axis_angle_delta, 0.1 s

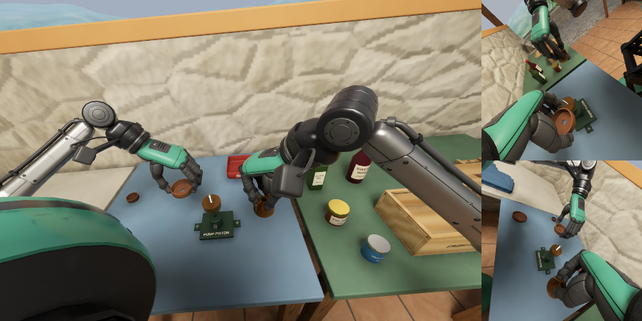R 339 166 1023, 1 0 -100, 8 100 0, 10, tips 15 31 124, 21 53 126, 4 58 125, -13 51 122, -28 52 109. L 295 375 993, -1 0 -100, -60 80 0, 48, tips 16 -17 124, 21 -81 126, 4 -81 126, -12 -74 122, -27 -76 109. Base. Camera 134 51 1301, 64 49 -60, 56 -83 -8

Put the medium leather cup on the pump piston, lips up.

right position: 0.0 0.0 0.1; gripper: 0.0; thumb: -0.1 1.7 -0.5; index: 0.0 -0.4 -0.1; middle: 0.0 -1.1 -0.6; ring: 0.1 -0.2 -0.1; little: 0.0 0.0 0.0
left position: 2.6 -4.2 0.3; rotation: -0.75 -0.65 0.13 0.5; gripper: 3.4; thumb: 0.1 -1.4 -0.2; index: 0.0 0.9 -0.1; middle: 0.0 0.4 -0.1; ring: 0.0 0.0 0.0; little: 0.0 -0.1 0.0
base: 0.0 0.0 0.0
